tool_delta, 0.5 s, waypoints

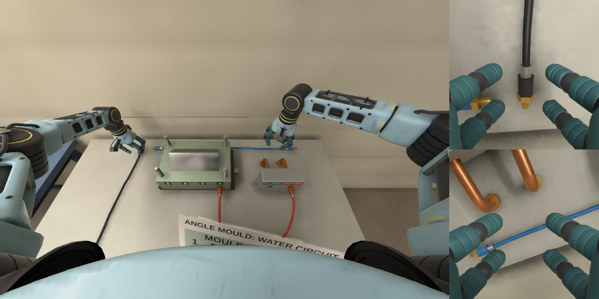R 218 510 380, 0 100 0, -91 0 41, 35, tips 19 -25 131, 19 26 131, -19 26 131, -19 -26 131. L -439 617 417, 0 100 0, -99 0 10, 35, tips 18 25 131, 19 -26 131, -19 -26 131, -19 26 131. Base. Head 0 56. Camera 1527, 0 83 56, 100 0 0

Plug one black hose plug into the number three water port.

R500500500500500500501t500500500i500500500m500500500r500500500 L498502534500500500480t500488497i500517496m500517496r500483496 B500500500 E500499
